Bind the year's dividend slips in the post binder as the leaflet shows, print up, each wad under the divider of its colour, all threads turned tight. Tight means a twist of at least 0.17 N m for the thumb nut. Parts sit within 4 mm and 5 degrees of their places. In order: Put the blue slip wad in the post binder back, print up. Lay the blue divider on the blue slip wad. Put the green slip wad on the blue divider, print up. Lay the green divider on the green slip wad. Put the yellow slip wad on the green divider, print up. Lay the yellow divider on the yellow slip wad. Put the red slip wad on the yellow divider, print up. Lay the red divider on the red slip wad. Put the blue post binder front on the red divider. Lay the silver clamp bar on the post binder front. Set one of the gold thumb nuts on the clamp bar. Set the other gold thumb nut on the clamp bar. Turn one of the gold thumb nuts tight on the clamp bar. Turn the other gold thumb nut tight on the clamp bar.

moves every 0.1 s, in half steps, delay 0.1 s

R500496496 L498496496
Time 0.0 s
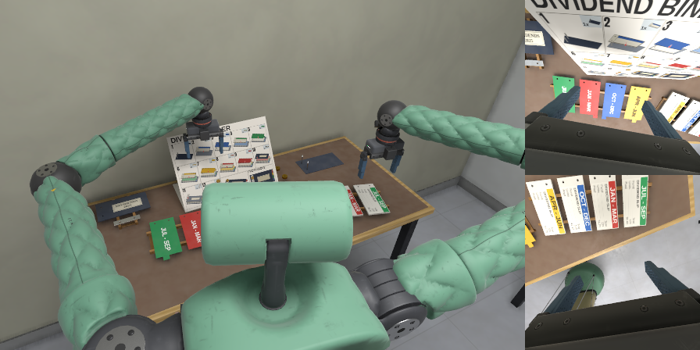C537 R600676487500600500596500528110e686609395 L452686525500600500596500528110e370646429

B500498500
B500493500
L500498498 B501486500
B502479500
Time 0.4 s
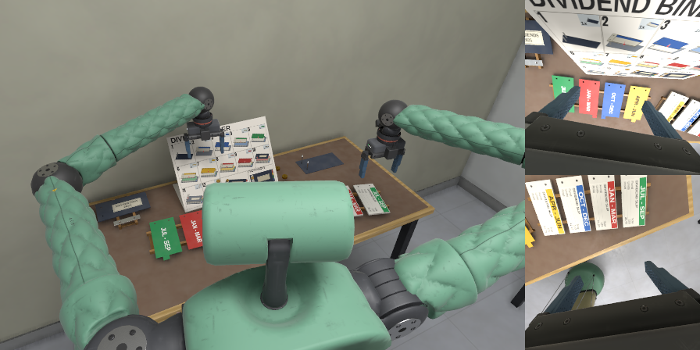C537 R601676488500600500596500528110e687609395 L453686525500600500596500528110e371646429

L504498500 B502473500
B502467500
B503461500
B503458500
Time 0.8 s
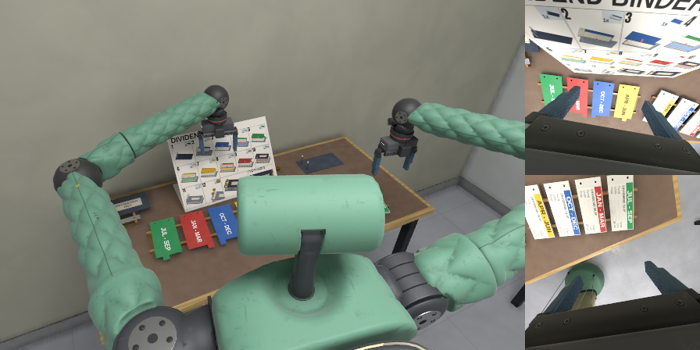C537 R614676493500600500596500528110e698610399 L466686530500600500596500528110e383646434

B503454500
B503451500
B504449500
B504448500
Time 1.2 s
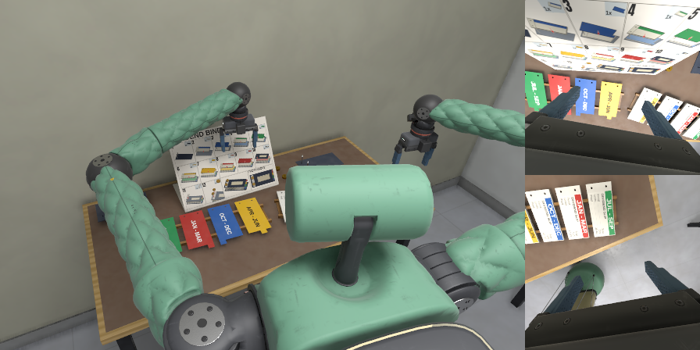C537 R633676500500600500596500528110e717609406 L485686537500600500596500528110e401646440

B503449500
R498496496 B503451500
B504453500
B503455499
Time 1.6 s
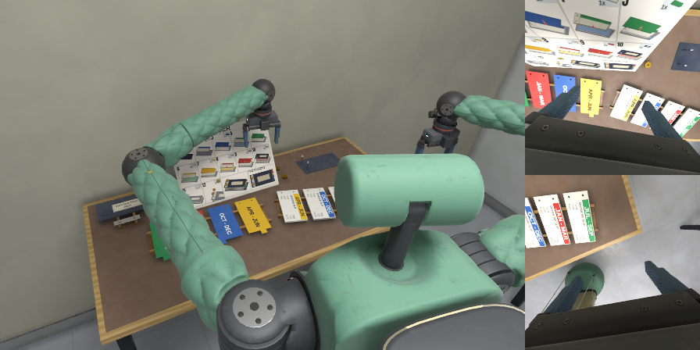C537 R654676507500600500596500528110e737609414 L506686544500600500596500528110e422646447

B503460500
B503464500
B502471500
B501477500
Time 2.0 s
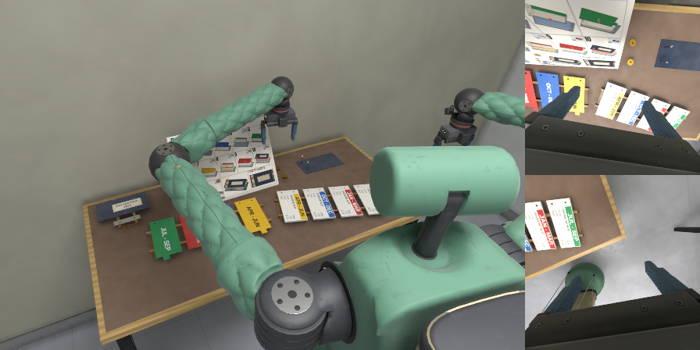C537 R670677513500600500596500528110e754609420 L522686551500600500596500528110e438646454

B501483500
B501490500
hold
hold
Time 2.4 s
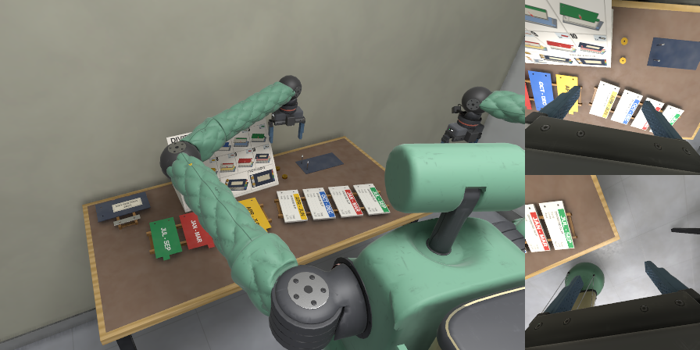C537 R676676515500600500596500528110e761609423 L528686552500600500596500528110e445646456

hold
hold
hold
E505500
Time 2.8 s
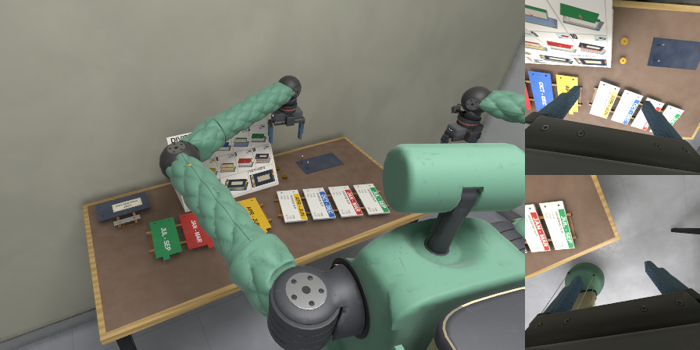C537 R675676515500600500596500528110e762609423 L527686552500600500596500528110e446646457

E526501
E553502
E574503
R499496496 E574503
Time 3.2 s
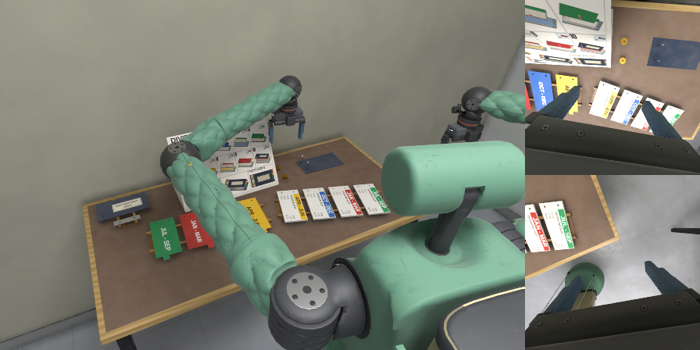C537 R676676515500600500596500528110e762609423 L528686553500600500596500528110e446646457

E553502
hold
hold
hold
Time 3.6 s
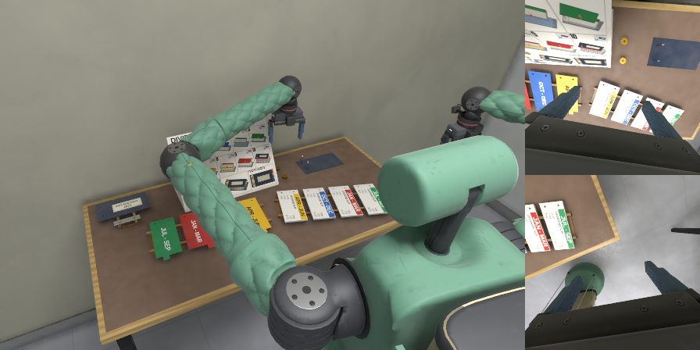C537 R676676515500600500596500528110e762609423 L528686552500600500596500528110e446646457

hold
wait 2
L508514492500502500500
L521536487500504500497
L537562481500506500500
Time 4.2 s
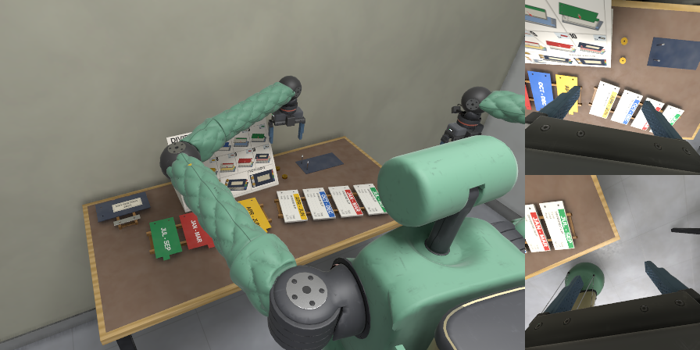C537 R675676515500600500596500528110e762609423 L528686552500600500596500528110e446647457

L549580478500508500495
L555596474500510500500e529550519
L560602472501510498500e530556517
L563600471501510498500e535556520
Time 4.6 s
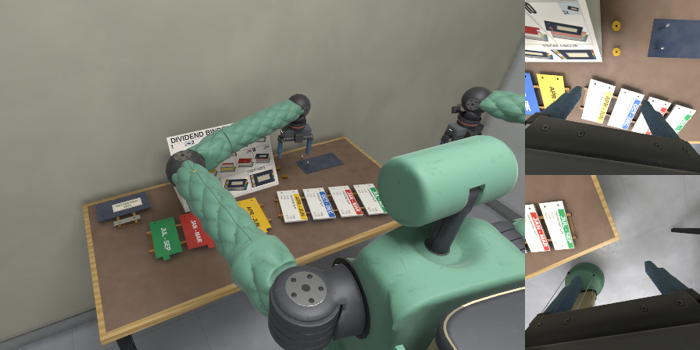C537 R676676515500600500596500528110e762609423 L539705548499600500598501522105e449656459

L566598470500508500497
L565586472500506500500
L562576473
L547556477
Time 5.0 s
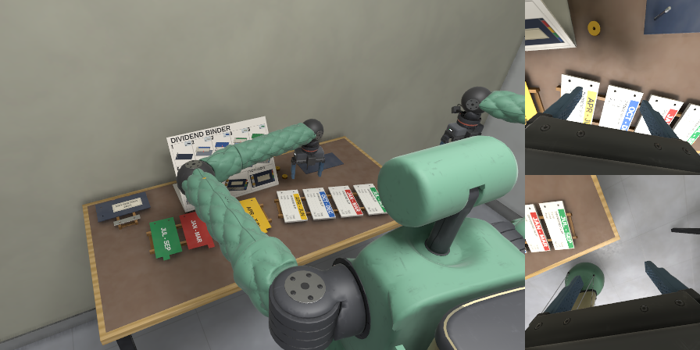C537 R676676515500600500596500528110e762609423 L553726542500600499599500516102e455667462

L533532484
L515512491
L504502495500502500500
hold
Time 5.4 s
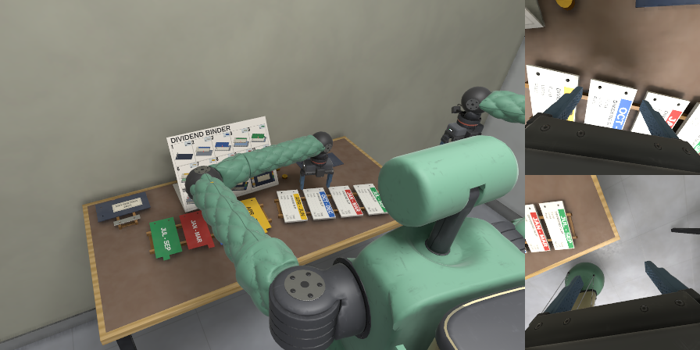C537 R676676515500600500596500528110e762609423 L561735539500600500599500515102e459673464

hold
hold
hold
L498496495
L498494495
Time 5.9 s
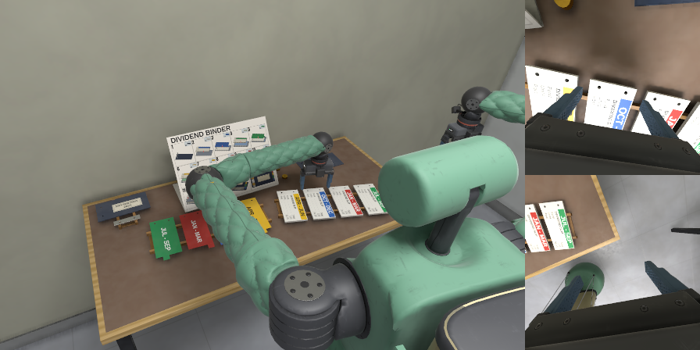C537 R676676515500600500596500528110e762609423 L561735539500600499599500514102e460673464

hold
hold
hold
L499510497e511506505
L498524499e510514502
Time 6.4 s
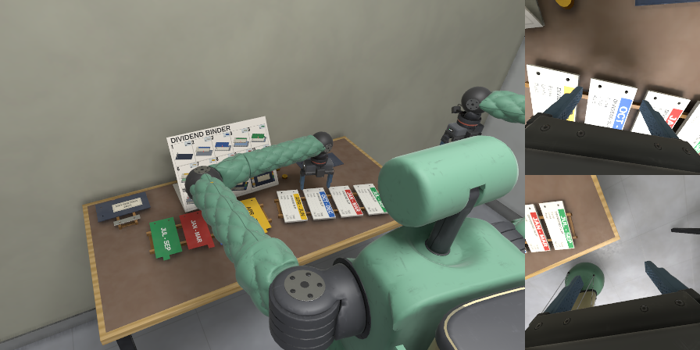C537 R676676515500600500596500528110e762609423 L561735539500600499599500514102e459673464

L498530499e514520504
L498526499500498500500e512518503
L499512497
L499500497
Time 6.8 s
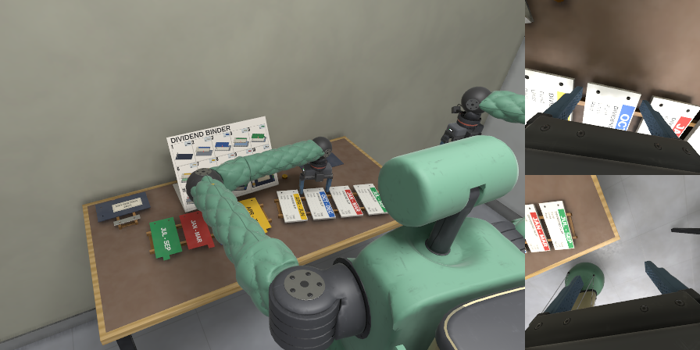C537 R676676515500600500596500528110e762609423 L561741539500600499599500515102e460675463

hold
L499496497503500499483
hold
L498496499500500500500
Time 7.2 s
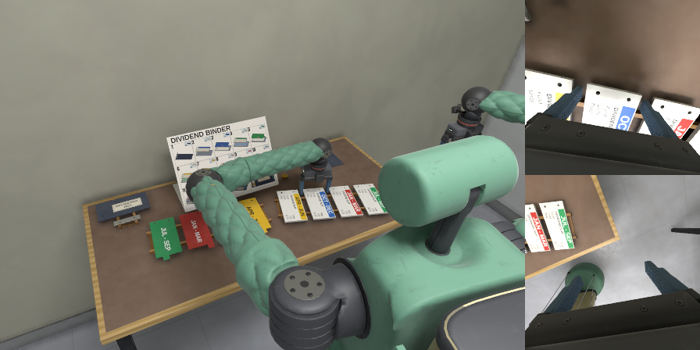C537 R676676515500600500596500528110e762609423 L561742539500600500599500515102e459675463

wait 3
L499496497500500500494
hold
hold
L499476497
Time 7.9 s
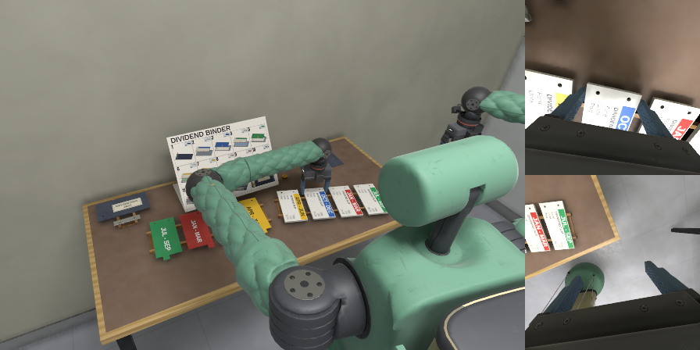C537 R676676515500600500596500528110e762609423 L561742539500600500599500515090e460675463

L500452500500498500500
L500426509500484500500
L502416520500466500500
L503440538500442500500e534474522
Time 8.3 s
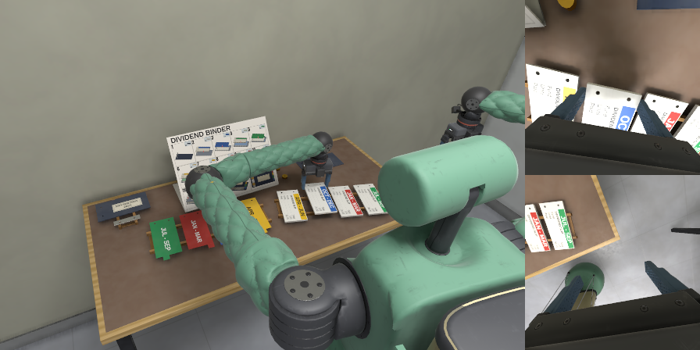C537 R676676515500600500596500528110e762609423 L561733540500600500598500520090e460671464

L504474550500426500500
L506494557500418500500
L506498557500418500500
L505496554501418498500e551506522
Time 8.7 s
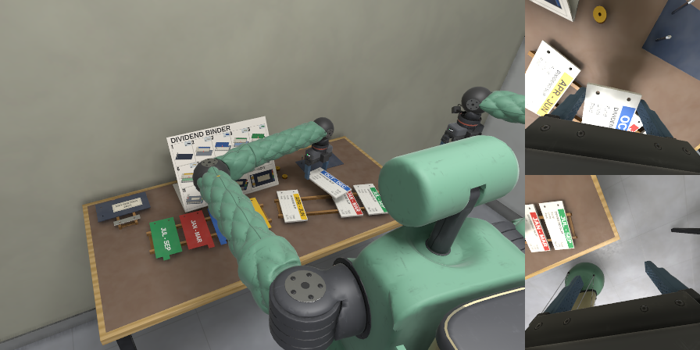C537 R676676515500600500596500528110e762609423 L562725551500600499575501567090e466668468

L505496553503416499500
L505496553502418501500
L506498557500418500500
L506498566500418500500e575506524
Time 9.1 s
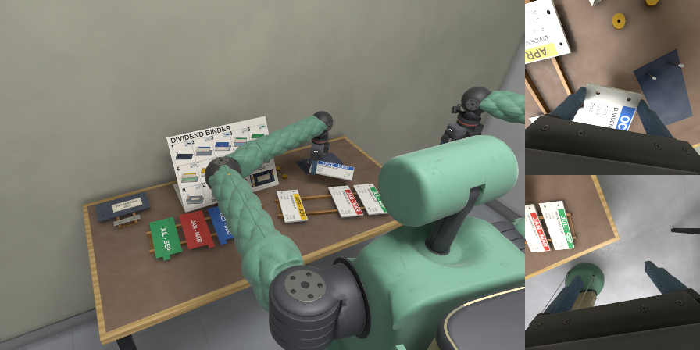C537 R675676515500600500596500528110e762609423 L563725563500600499522501598090e475669472

L507500575502422501500e586498527
L509506589502438501500e610498528
L509510594502460501500e630500528
L508510576502480501500e622498521
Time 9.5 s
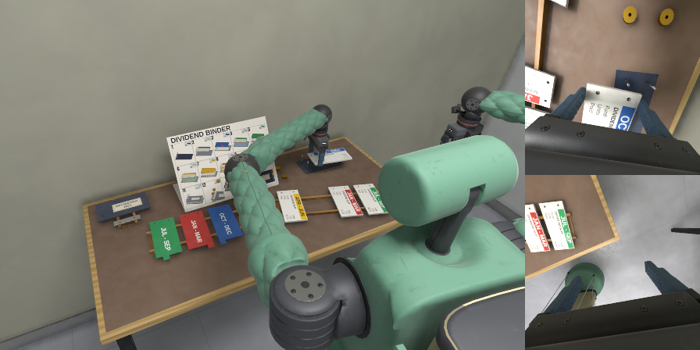C537 R676676515500600500596500528110e762609423 L565726578500600499470501595090e491669477

L504506550504494500500
L498500523
hold
hold
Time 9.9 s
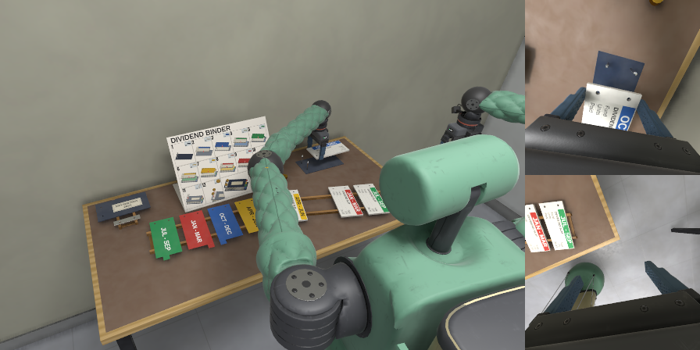C537 R676676515500600500596500528110e761608423 L566729593500600500457500590090e506668480

hold
L484500493
L467504486
L455506483
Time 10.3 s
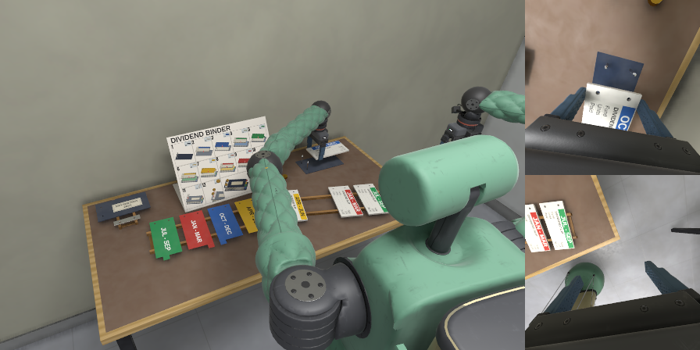C537 R676676515500600500596500528110e762609423 L565729592500600500458500591090e505668480

L460506482500502500500
L474508489
L492510494
L499510497
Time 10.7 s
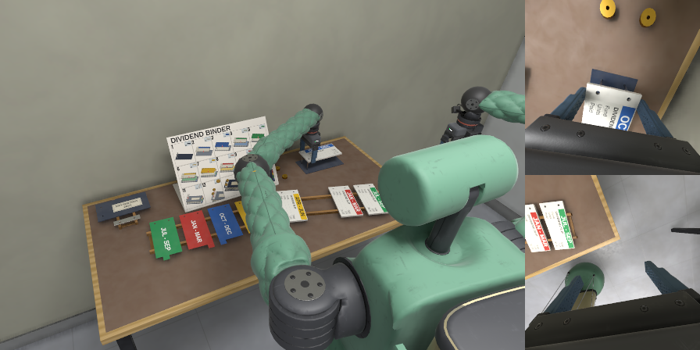C537 R675676515500600500596500528110e762609423 L557732590500600500458500591090e496671478

L499510497
L499510497
L497510497
hold
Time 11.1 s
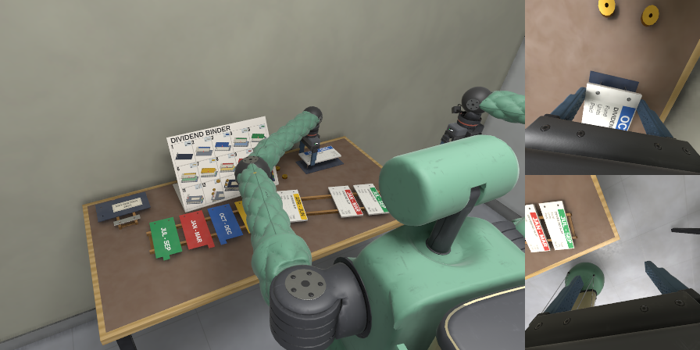C537 R676676515500600500596500528110e762609423 L557735590500600500458500591090e496672478

L500498496
hold
hold
L499514497
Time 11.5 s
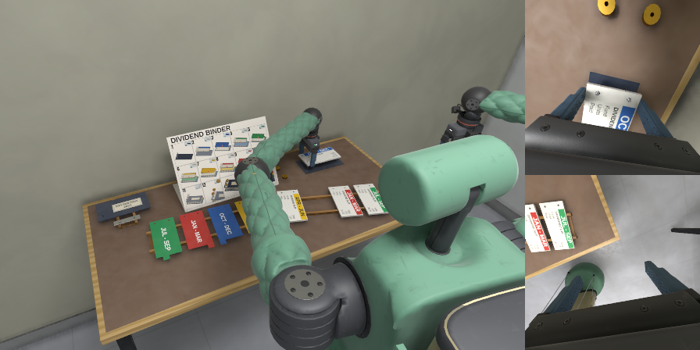C537 R675676515500600500596500528110e762609423 L557736590500600500458500591090e496673477

L499532497
L499540497e535520504
L498532499500500500512
L499516497
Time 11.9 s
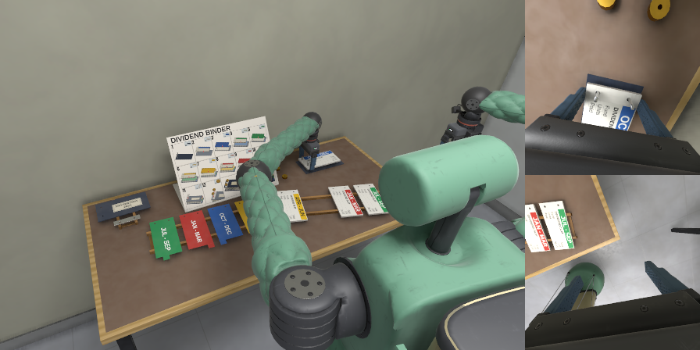C537 R676676515500600500596500528110e762609423 L557742590500600500458500591090e498676477

hold
hold
L497498497
hold
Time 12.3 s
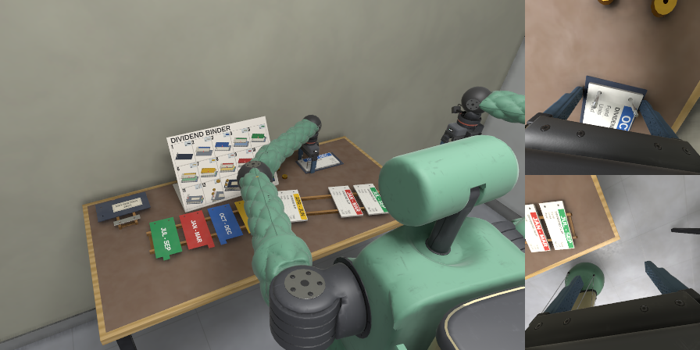C537 R676676515500600500596500528110e762609423 L557744590500600500458500591102e498676477

hold
hold
L500472496
L498446495501502498500
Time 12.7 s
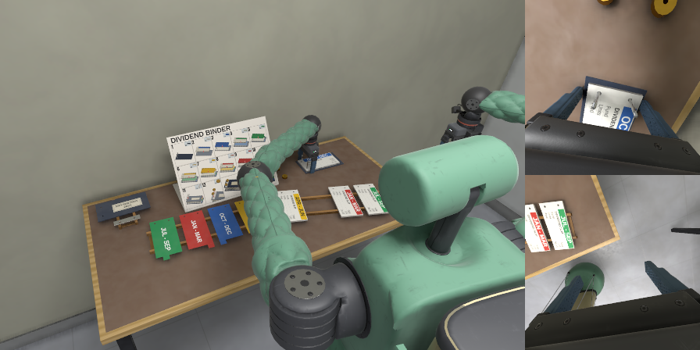C537 R676676515500600500596500528110e762609423 L557745590500600500458500591102e498677477

L485414485501512498500
L468404468500528500500e458456497
L440428443500554500500
L415466419500578500500
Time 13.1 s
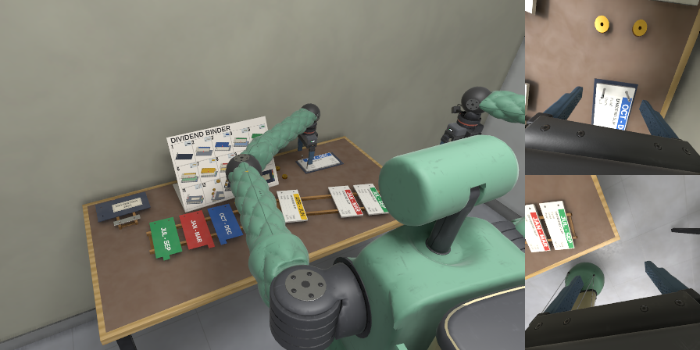C537 R676676515500600500596500528110e762609423 L553727585500600500473500596102e489669476

L403492407498588499500
L401498406498590499500e385506448
L405500408498590499500e392502442
L404498406498590499500e395500436
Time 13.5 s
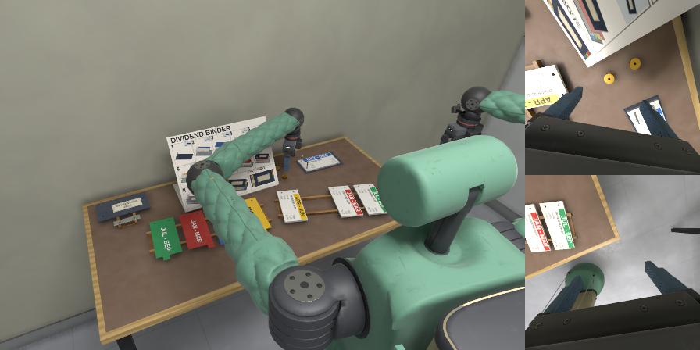C537 R675676515500600500596500528110e762609423 L532725566500600501537499593102e461668465

L404498406498586499500e403502433
L399498406497580501500e404498425
L396500409497566501500e413500425
L393502410498550499500e412500416
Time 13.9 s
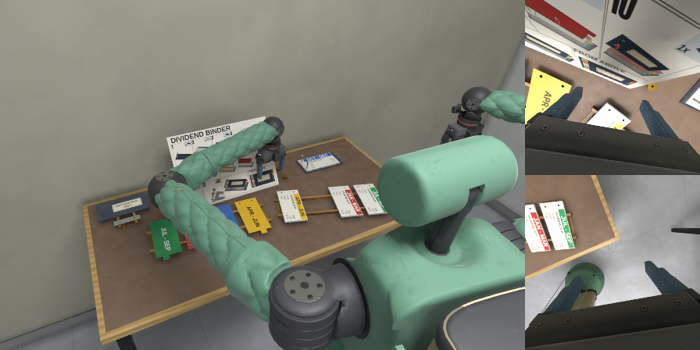C537 R675676515500600500596500528110e762609423 L512725546500600500584500555102e436667448

L388500412498530499500
L388500416500514500500
L389504419
L390514421e438502407
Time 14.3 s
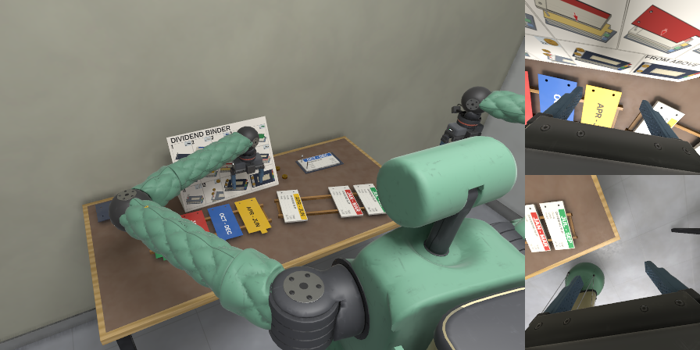C537 R675676515500600500596500528110e762609423 L488725527500600501593500537102e416666427

L400530430e451506417
L412542437e460512426
L438544453
L461534470
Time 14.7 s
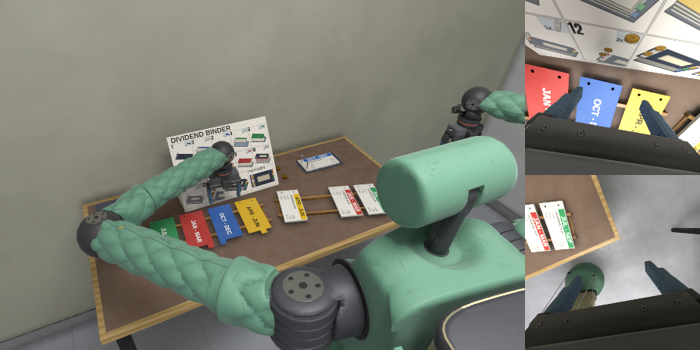C537 R675676515500600500596500528110e762609423 L467733513500600501593500537102e403667406

L482518486
hold
hold
hold
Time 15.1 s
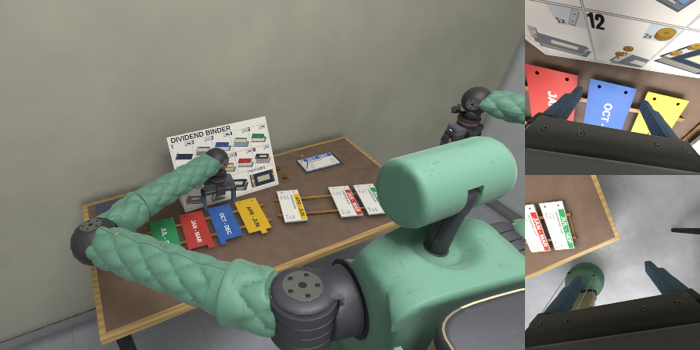C537 R676676515500600500596500528110e762610423 L464737510500600500593500537102e401669401

L496510498
L496522498
L497526497500502500500
L499522497
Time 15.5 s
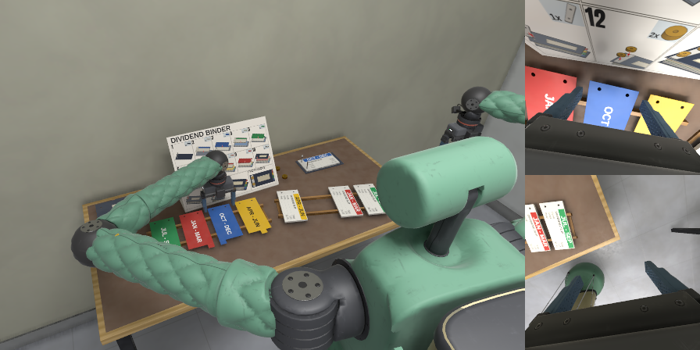C537 R675676515500600500596500528110e762610423 L464740510500600500593500537102e401670401

hold
L499502497
L499498497500500500483
hold
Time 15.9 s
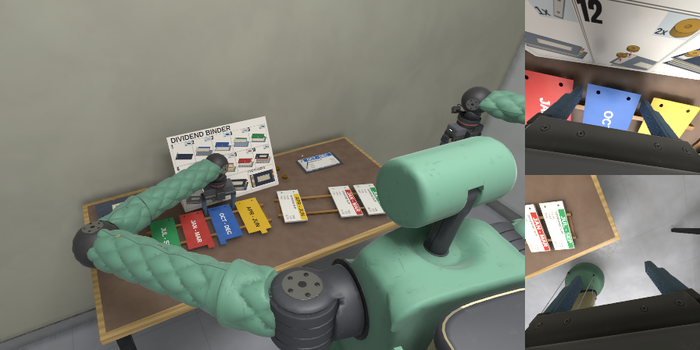C537 R676676515500600500596500528110e762610423 L464742510500600500593500536102e402671401

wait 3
L499498497500500500494
hold
hold
L499476497
L503450499500498500500
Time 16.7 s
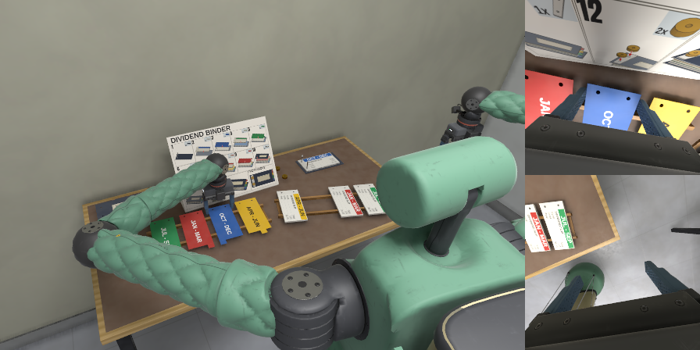C537 R676676515500600500596500528110e762610423 L464742510500600500593500536089e402671401

L518424508500492500500e507474523
L540416518500484500500e516470542
L574440530500470500500e533482569
L603472543500460500500
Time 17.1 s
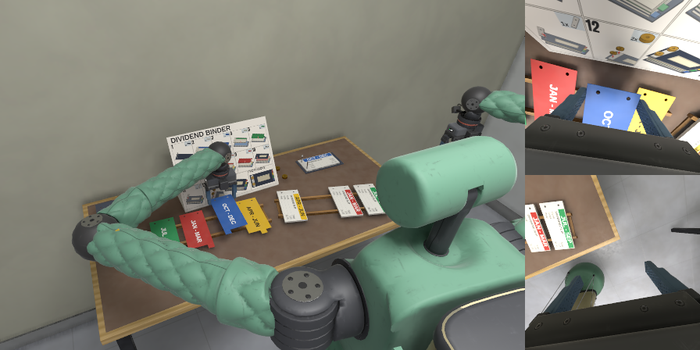C537 R676676515500600500596500528110e762609423 L468729512500600500591500542089e403666404

L614492550500456500500
L618496549501452498500
L619498548501452498500e571512597
L614496548502454501500e576508595
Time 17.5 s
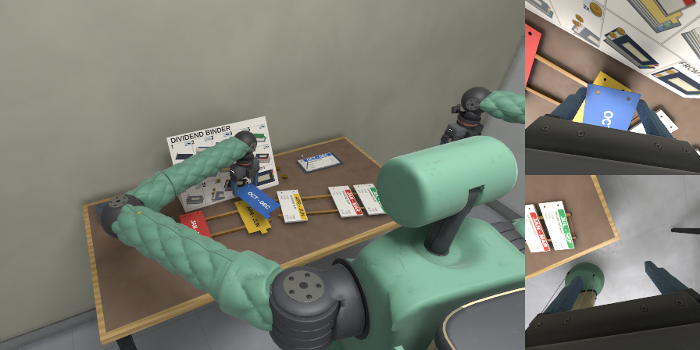C537 R676677516500600500596500528110e762609423 L489725522500600499575501566089e414668424

L615496552502452501500e586510597
L611498562501448498500e591512592
L604498572501446498500
L594496580502446501500
